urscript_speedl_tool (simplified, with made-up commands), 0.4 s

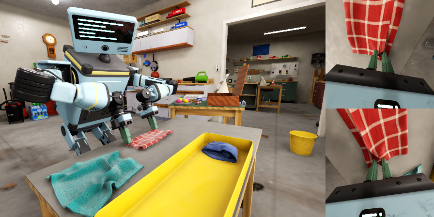R -173 281 695, 31 92 -23, 74 -39 -54, 14. L -56 281 902, 31 92 -23, -74 39 55, 14. Base. Camera 302, 0 18 98, 100 2 0

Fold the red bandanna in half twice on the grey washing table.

right: speedl(in_tool([-0.002, -0.049, -0.031, 0.56, -0.01, -0.01]), a=5)
right: rq_move(217)
left: speedl(in_tool([-0.004, 0.038, -0.027, -0.57, -0.02, -0.01]), a=5)
left: rq_move(216)
set_base([0.000, 0.000, 0.000])
